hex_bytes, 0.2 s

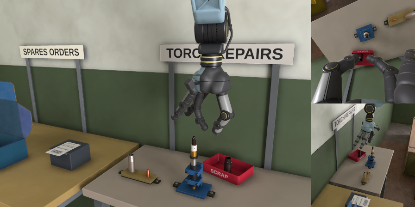R 153 263 737, 1 100 0, -63 0 78, 20, tips 0 -24 175, 30 120 161, 0 20 177, -30 120 161. Camera 456, -1 25 97, 100 3 0

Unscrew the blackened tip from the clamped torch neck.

98180F75280D810B5ED2D8007D681180080080080082780A800800800
